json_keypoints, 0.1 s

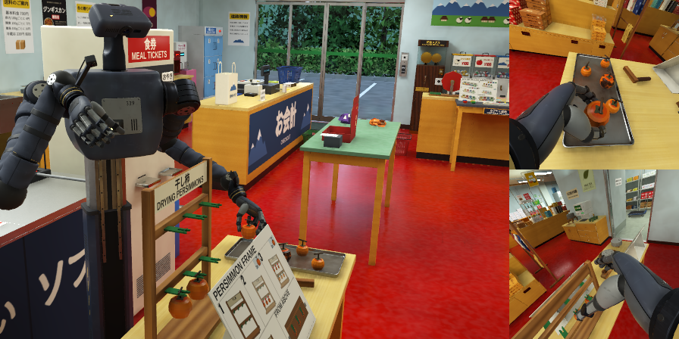R 481 -132 522, 44 65 -62, 86 -51 8, 96, tips 15 -12 123, 21 106 124, 4 106 125, -13 107 122, -28 104 102. L 206 424 78, 54 -47 -70, -58 -81 10, 50, tips 15 -14 124, 23 -79 125, 6 -79 125, -9 -41 58, -21 -39 53. Base. Camera 1726 -491 771, -82 50 -25, 51 86 3
{"right": {"points": [428.1, -209.4, 596.7, 431.8, -102.3, 517.6, 531.1, -161.5, 527.1], "thumb": [15.0, -12.0, 123.1], "index": [21.1, 105.7, 124.2], "middle": [4.0, 106.3, 125.3], "ring": [-12.5, 106.7, 121.6], "little": [-28.2, 104.4, 102.2]}, "left": {"points": [141.0, 480.3, 161.4, 185.5, 395.4, 81.2, 225.8, 451.9, 74.2], "thumb": [14.9, -14.3, 124.2], "index": [23.4, -78.7, 125.3], "middle": [6.1, -79.5, 125.1], "ring": [-9.4, -40.6, 57.8], "little": [-21.0, -39.4, 52.7]}, "base": [0.0, 0.0, 0.000]}

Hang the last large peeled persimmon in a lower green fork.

{"right": {"points": [428.5, -209.4, 596.4, 432.2, -102.2, 517.3, 531.5, -161.4, 526.8]}, "left": {"points": [170.0, 467.2, 179.8, 210.6, 383.0, 99.7, 246.9, 424.3, 93.7], "thumb": [15.8, -31.7, 121.3], "index": [22.7, -70.4, 124.4], "middle": [6.1, -70.6, 122.9], "ring": [-10.0, -41.6, 56.6], "little": [-20.6, -39.7, 52.2]}}
